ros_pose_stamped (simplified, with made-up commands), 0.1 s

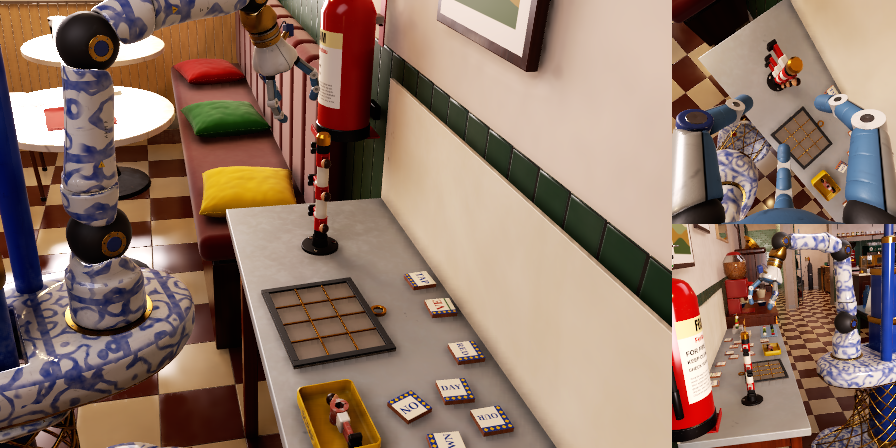R 492 107 381, 40 10 -91, 19 -98 -2, 79, tips 0 -48 147, 41 23 147, -41 24 146. Base. Camera -140 -1165 841, 45 76 -46, 87 -49 4
pose: {position: {x: 0.4919, y: 0.1071, z: 0.3815}, orientation: {x: -0.974, y: -0.093, z: -0.206, w: 0.030}}
gripper: {position: 0.0790}
thumb: {thumb_x: 0.0000, thumb_y: -0.0476, thumb_z: 0.1469}
index: {index_x: 0.0409, index_y: 0.0233, index_z: 0.1469}
middle: {middle_x: -0.0414, middle_y: 0.0238, middle_z: 0.1464}
base: {forward: 0.0000, left: 0.0000, turn_left: 0.000}

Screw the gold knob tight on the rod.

pose: {position: {x: 0.4902, y: 0.1072, z: 0.3819}, orientation: {x: -0.973, y: -0.098, z: -0.205, w: 0.031}}
gripper: {position: 0.0795}
thumb: {thumb_x: 0.0000, thumb_y: -0.0478, thumb_z: 0.1469}
index: {index_x: 0.0404, index_y: 0.0232, index_z: 0.1467}
middle: {middle_x: -0.0418, middle_y: 0.0247, middle_z: 0.1468}
base: {forward: -0.0001, left: 0.0001, turn_left: 0.000}
